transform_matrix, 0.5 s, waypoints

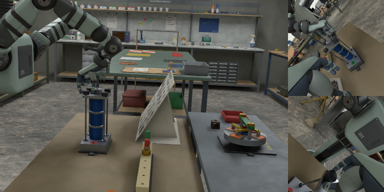R 398 -83 236, 1 0 -100, -99 11 -1, 18, tips 13 18 104, 12 61 106, 5 37 62, -8 34 55. L 413 173 251, 0 0 -100, -26 97 0, 52, tips 12 -7 105, 20 -71 105, 5 -71 105, -9 -34 55. Base. Camera 677 -1355 502, -4 98 -21, 100 5 4
right matrix: -0.114 -0.993 0.008 0.398 -0.993 0.114 0.002 -0.083 -0.002 -0.008 -1.000 0.236; gripper: 0.018; thumb: 0.013 0.018 0.104; index: 0.012 0.061 0.106; middle: 0.005 0.037 0.062; ring: -0.008 0.034 0.055
left matrix: -0.966 -0.259 -0.001 0.413 -0.259 0.966 0.004 0.173 0.000 0.004 -1.000 0.251; gripper: 0.052; thumb: 0.012 -0.007 0.105; index: 0.020 -0.071 0.105; middle: 0.005 -0.071 0.105; ring: -0.009 -0.034 0.055
base: 0.000 0.000 0.000

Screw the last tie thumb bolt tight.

right matrix: 0.253 -0.967 0.004 0.397 -0.967 -0.253 0.001 -0.082 0.000 -0.004 -1.000 0.237; index: 0.012 0.060 0.106; middle: 0.005 0.036 0.062
left matrix: -0.966 -0.257 0.001 0.412 -0.257 0.966 0.003 0.173 -0.002 0.002 -1.000 0.251; thumb: 0.013 -0.007 0.105; index: 0.020 -0.072 0.105; middle: 0.005 -0.072 0.105; ring: -0.009 -0.034 0.054
